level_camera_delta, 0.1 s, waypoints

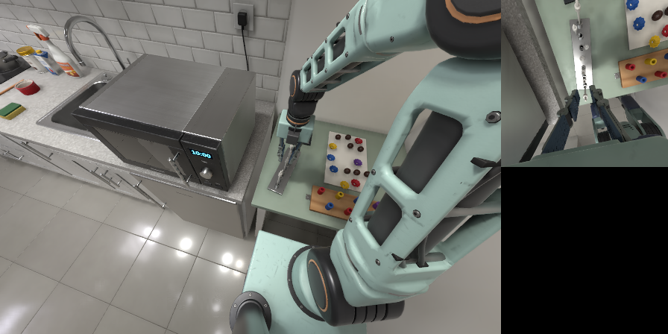R 131 524 373, 0 100 -1, 96 -1 -29, 26. Camera 722, 0 85 53, 100 0 0

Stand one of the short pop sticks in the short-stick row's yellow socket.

R500544500501500500500
